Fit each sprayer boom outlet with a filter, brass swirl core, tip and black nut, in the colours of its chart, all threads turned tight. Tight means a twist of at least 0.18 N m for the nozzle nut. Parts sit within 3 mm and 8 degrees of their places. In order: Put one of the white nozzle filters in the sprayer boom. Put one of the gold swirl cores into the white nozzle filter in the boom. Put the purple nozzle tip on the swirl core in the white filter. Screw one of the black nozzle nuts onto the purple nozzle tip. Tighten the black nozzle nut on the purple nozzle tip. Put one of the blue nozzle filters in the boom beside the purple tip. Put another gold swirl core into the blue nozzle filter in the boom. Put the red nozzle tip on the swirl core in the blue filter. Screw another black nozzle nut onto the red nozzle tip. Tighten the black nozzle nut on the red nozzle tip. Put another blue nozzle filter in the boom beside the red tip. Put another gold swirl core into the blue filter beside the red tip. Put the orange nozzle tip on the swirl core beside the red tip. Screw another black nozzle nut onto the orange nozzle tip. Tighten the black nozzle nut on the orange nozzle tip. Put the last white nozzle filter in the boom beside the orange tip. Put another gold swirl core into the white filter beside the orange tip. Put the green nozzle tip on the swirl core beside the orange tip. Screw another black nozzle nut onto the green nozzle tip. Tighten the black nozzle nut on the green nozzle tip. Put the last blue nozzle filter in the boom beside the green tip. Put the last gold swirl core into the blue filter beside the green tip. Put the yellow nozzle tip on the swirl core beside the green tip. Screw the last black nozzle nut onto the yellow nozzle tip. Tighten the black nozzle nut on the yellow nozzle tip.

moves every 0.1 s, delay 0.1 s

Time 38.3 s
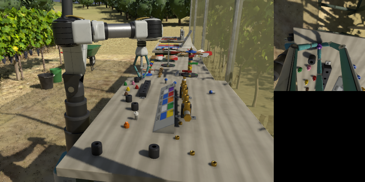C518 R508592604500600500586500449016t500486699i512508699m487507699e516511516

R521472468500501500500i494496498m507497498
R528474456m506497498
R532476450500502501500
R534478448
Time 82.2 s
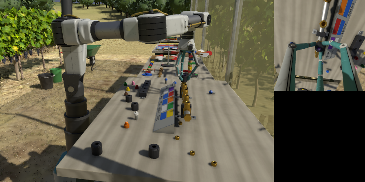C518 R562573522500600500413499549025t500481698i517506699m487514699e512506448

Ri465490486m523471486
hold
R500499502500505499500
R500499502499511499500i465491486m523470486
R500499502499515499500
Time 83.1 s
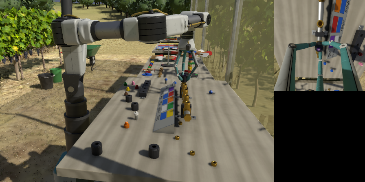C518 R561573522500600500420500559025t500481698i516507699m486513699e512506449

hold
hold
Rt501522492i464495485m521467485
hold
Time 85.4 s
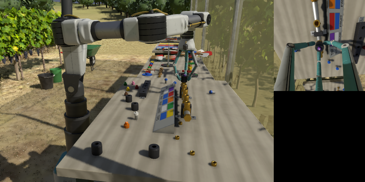C518 R562573522500600500431500572038t500475698i522512700m476512699e512506449

R499494501t500501500i496498499m504499499
R499485501500499500500t500507498i488494497m511494497
R499471501500498500500t500502499i496498499m504498499
R499457501500497500500t500509498i490494497m511494497
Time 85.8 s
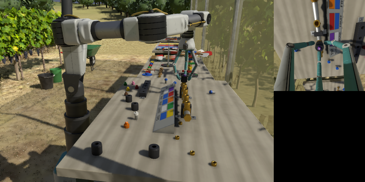C518 R562572522500600500431500572040t500473699i523513699m477513699e512506449

R499445502500496500500t500497502i504503502m495503502
R498438503500495500500i505503502
R497441512499495500500t500494502
R495453527499495500500
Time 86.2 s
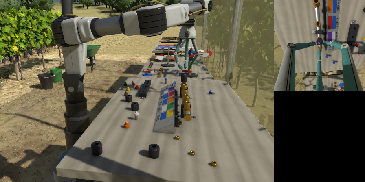C518 R562558522500600500428500570028t500478699i517510698m483510698e512498450

R494478540499494500500
R493506548500494500500
R493529549500494500500
R493544547500494500500
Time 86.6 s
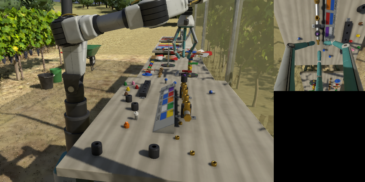C518 R560546533500600500423500564039t500474700i522513700m477513700e514493460

R493551544500494500500
R494554542500494500500
R494555540501494499500
R494555537501495499500
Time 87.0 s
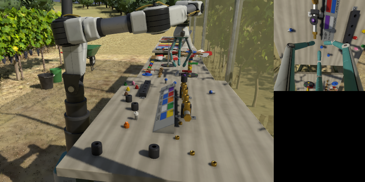C518 R559562547499600499419500559039t500474700i522513700m477513700e518500470

R494551532501495499500
R495543526500494500500
R496530519500495500500
R498516511
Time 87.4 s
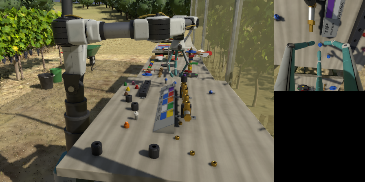C518 R557579558500600500416500554039t500474700i522513700m477513700e520509478

hold
hold
hold
hold
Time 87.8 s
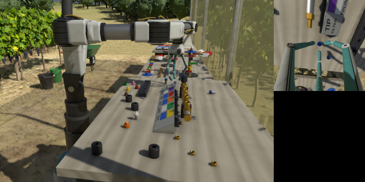C518 R557583561500600500414500552039t500474700i522513700m477513700e520511480

hold
R499499500
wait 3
R499511500t500503500i497498500m503499500
R499521500t500505500i495497500m505497500
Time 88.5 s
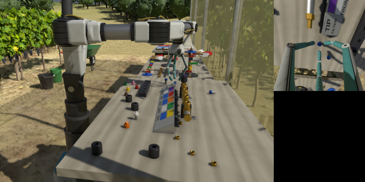C518 R557583561500600500414500552039t500474700i522513700m477513700e520511480

R499521500t500505500
R499513500t500505500i495497500m505497500
Rt500505500i495497500m505497500
Rt500505500i495497500m505497500
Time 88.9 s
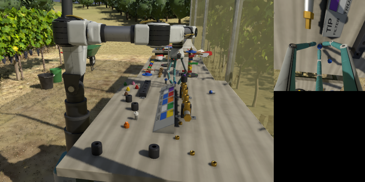C518 R557589560500600500414500552025t500481700i516509700m483510700e520514479

Rt500505500i495497500m505497500
R499499501t500505500i495497500m505497500
Rt500506500i499500500m501500500
Rt500504499i494497498m506497498
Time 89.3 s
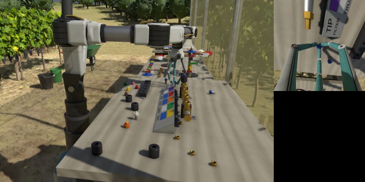C518 R557589560500600500414500552016t500485700i512507700m487507700e520514479

Rt500507497i489493495m511494495
Rt500510495i484490493m516490493
R499494501t500509496i486492494m513491494
R499485501t500508497i488494496m511493496
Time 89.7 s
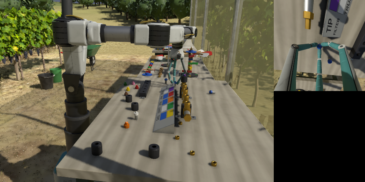C518 R557589560500600500414500552014t500487699i511506699m488507699e520514479

R499471501500499500500t500507498i489494496m510493496
R499458500500497500500i490495496m510494496
R499449494500495500500t500507498
R499444485500493500500m509494497
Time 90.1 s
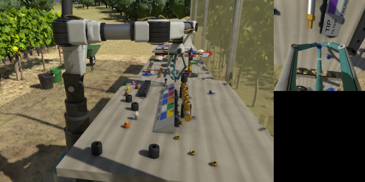C518 R557580560500600500413500550014t500487699i511506699m488507699e520511479

R499446472500492500500t500506498
R500451461500492500500i491495497
R500460451500492500500
R500469444500492500500
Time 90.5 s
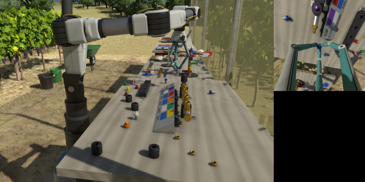C518 R557563551500600500409500542014t500486699i511507699m487507700e519502473

R501476440499492500500
R501483437499492500500m510495496
R501490436499492500500
R501496436500492500500
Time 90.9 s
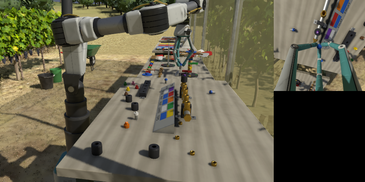C518 R558556531500600500406500534014t500486699i511507699m488507699e515499457

R501504437500492500500
R501512439499492501500e478507456
R500519449499492501500
R500523464499492500500
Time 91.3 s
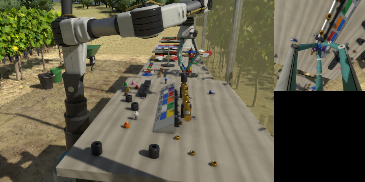C518 R559558510500600500403500525014t500486699i512506699m488507699e508501441

R499521480499493500500
R499514491i490496497m508494497
R499505498500498500500
hold
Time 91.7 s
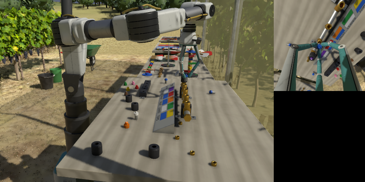C518 R559564502500600500402500519014t500486699i512506699m488507699e504504434

hold
hold
R498500501
R497502501
R497504501
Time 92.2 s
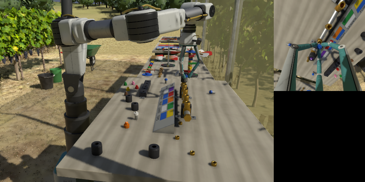C518 R559565502500600500402500518014t500486699i511507700m487507699e504504434

R497506501
R498507501i492494496m510495496
R498507501
R499506501
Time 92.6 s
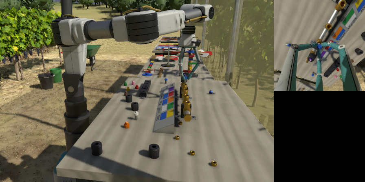C518 R558566502500600500402500518014t500486699i511507700m487507699e504505433

R499506501
R499506501i491496497
R499506501
R499506501
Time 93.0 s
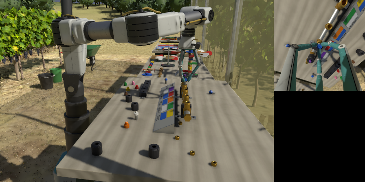C518 R558569502500600500402500518014t500486699i512506699m488507699e504506433

R499507501
R499507501
R499507501
R499506501
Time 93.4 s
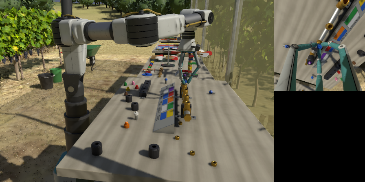C518 R558572502500600500402500518014t500486699i512506699m488507699e504507433

R499506500
hold
hold
hold
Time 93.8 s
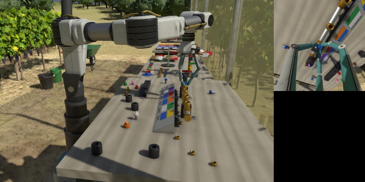C518 R558574502500600500402500518014t500486699i512506699m488507699e503508433

R500500501500499500500t500503500i495498499m504497499
Rt500500501i500500501m500500501
Rt500499500i501500500m499501500
R499500501499499500500t500498500i501501500m499501500
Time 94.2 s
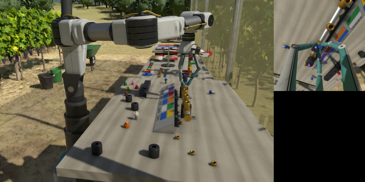C518 R558574502500600500402500517016t500486700i512507700m487507699e504508433

Rt500498499i502501499m498501499
Rt500497500i503501500m498501500
Rt500495500i506503500m495503500
Rt500495500i505503500
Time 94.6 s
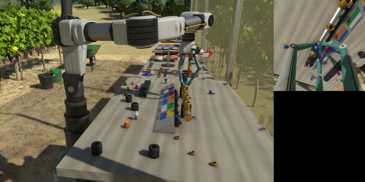C518 R558574502500600500401500516022t500483699i515508699m485509699e504508433

hold
hold
R499489501t500498500i501501500m499501500
R499479501
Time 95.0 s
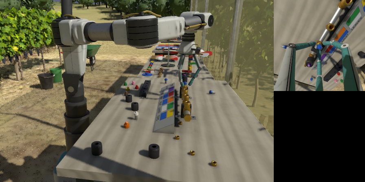C518 R558574502500600500401500516031t500478699i519511699m481511699e504508433

R499464499501500500500
R497456495501500501500
R494457479501500502500
R491465462500500503500
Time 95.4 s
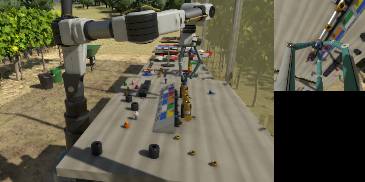C518 R558563501500600500401499517033t500477699i520511699m480512699e503505433

R487478448500500503500
R486489440500500503500
R485498438500500503500
R485503437500500503500
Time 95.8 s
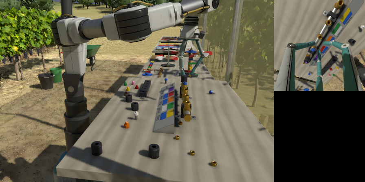C518 R555556487497600501401497516033t500477699i520511699m480512699e497502424

R485508438500500503500
R485511438500500503500e465505469
R485514439500500503500
R485515440500500503500
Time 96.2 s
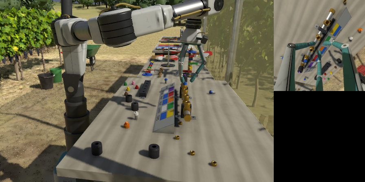C518 R550559464493600501402493517033t500477699i520511699m480512699e485504413

R485519441500500503500
R486521445500500503500
R489522455500500503500
R492520467500500503500
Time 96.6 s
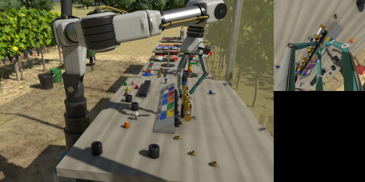C518 R546565447490599502402490516033t500477699i520511699m480512699e475507405

R495514482
R498507492
hold
hold
